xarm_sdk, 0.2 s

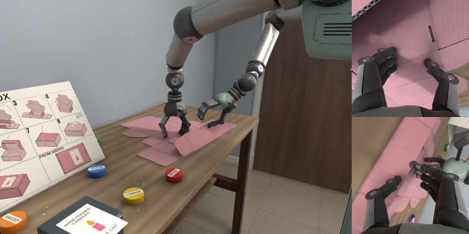R 488 -30 80, 48 54 -69, 45 53 72, 41, tips 0 -29 144, 23 30 146, 0 30 146, -23 30 146. L 591 62 20, 0 -1 -100, 49 87 -1, 60, tips 0 40 145, 23 -38 146, 0 -38 146, -23 -38 146. Base. Camera -56 865 423, 59 -75 -30, -78 -63 2
right.set_servo_cartesian([487.6, -29.6, 80.3, 133.7, 0.5, 139.2])
right.set_gripper_position(279)
right.move_thumb(0.0, -28.9, 144.0)
right.move_index(23.0, 30.2, 146.5)
right.move_middle(0.0, 30.2, 146.5)
right.move_ring(-23.0, 30.2, 146.5)
left.set_servo_cartesian([590.7, 62.3, 20.3, -179.7, 0.1, 150.4])
left.set_gripper_position(403)
left.move_thumb(0.0, 39.9, 145.1)
left.move_index(23.0, -37.6, 146.4)
left.move_middle(0.0, -37.6, 146.5)
left.move_ring(-23.0, -37.9, 146.4)
base.move(0.0, 0.0, 0.0)

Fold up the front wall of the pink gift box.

right.set_servo_cartesian([495.1, -29.2, 75.2, 133.7, 0.3, 139.7])
right.set_gripper_position(271)
right.move_thumb(0.0, -27.1, 143.7)
right.move_index(23.0, 30.2, 146.4)
right.move_middle(0.0, 30.2, 146.4)
right.move_ring(-23.0, 30.2, 146.4)
left.set_servo_cartesian([588.3, 63.5, 1.3, -179.5, 0.0, 149.9])
left.set_gripper_position(424)
left.move_thumb(0.0, 41.2, 146.1)
left.move_index(23.0, -39.7, 147.6)
left.move_middle(0.0, -39.5, 146.9)
left.move_ring(-23.0, -37.4, 146.8)
base.move(0.2, 0.0, 0.0)
